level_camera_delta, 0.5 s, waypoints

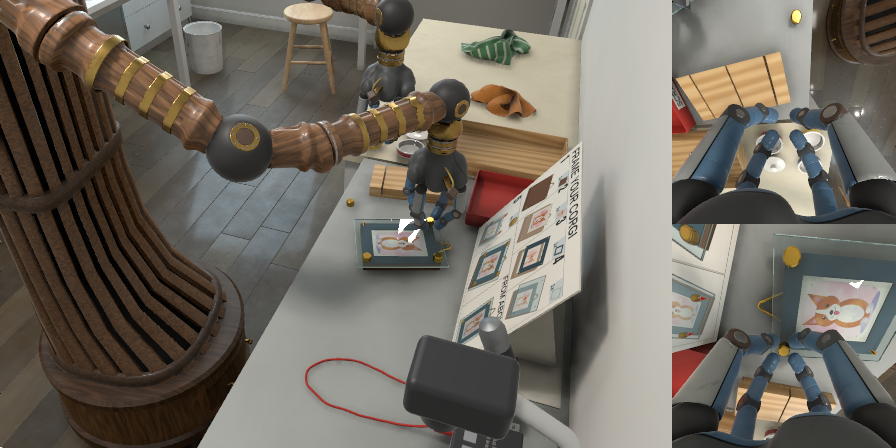R 222 780 981, 0 100 -1, -77 0 64, 26, tips 0 -23 179, 23 0 179, 0 23 179, -23 0 179. L 129 699 1211, -1 100 0, -93 -1 -37, 30, tips 0 25 179, 25 0 179, 0 -25 178, -25 0 179. Base. Camera 822, 1 63 77, 100 -2 0

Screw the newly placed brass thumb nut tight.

R501500500500430500487t500507500i494500500m500494500r505500500 L500500500500500500500t500500500i499500500m500501500r500500500 B500500500
